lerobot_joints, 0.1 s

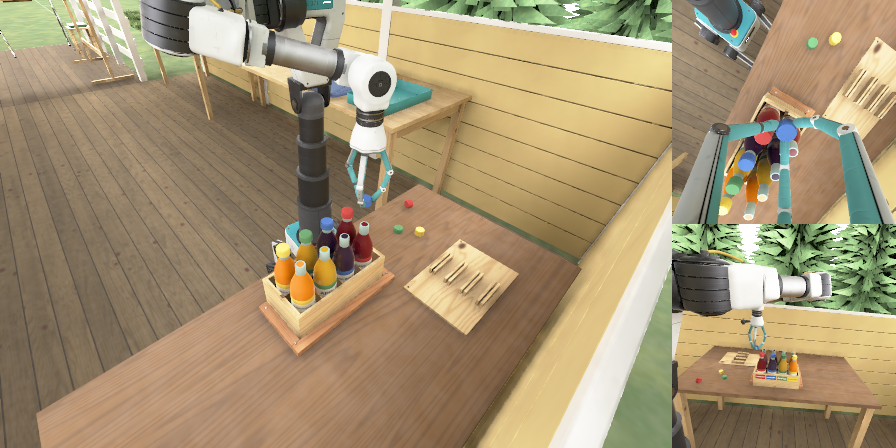R joints 96 45 -110 119 85 -74 66, 516 -154 245, 2 1 -100, 99 13 2, 25, tips 0 -15 198, 18 11 199, -17 11 199. Torso joints 485. Base. Camera 1005 -591 721, -62 44 -66, 57 82 2
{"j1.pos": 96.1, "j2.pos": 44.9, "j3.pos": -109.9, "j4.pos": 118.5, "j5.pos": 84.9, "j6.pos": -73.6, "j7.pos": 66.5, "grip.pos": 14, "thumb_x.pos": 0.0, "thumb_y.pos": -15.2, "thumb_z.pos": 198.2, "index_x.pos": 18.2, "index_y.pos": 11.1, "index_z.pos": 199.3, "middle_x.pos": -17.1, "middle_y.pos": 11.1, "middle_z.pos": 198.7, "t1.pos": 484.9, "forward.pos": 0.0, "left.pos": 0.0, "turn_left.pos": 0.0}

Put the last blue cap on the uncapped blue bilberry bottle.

{"j1.pos": 96.7, "j2.pos": 49.2, "j3.pos": -109.7, "j4.pos": 112.8, "j5.pos": 86.4, "j6.pos": -74.0, "j7.pos": 56.3, "grip.pos": 6, "thumb_x.pos": 0.0, "thumb_y.pos": 1.5, "thumb_z.pos": 192.5, "index_x.pos": -9.0, "index_y.pos": -3.9, "index_z.pos": 188.3, "middle_x.pos": 8.6, "middle_y.pos": -1.3, "middle_z.pos": 188.6, "t1.pos": 484.7, "forward.pos": 0.0, "left.pos": -0.1, "turn_left.pos": 0.0}
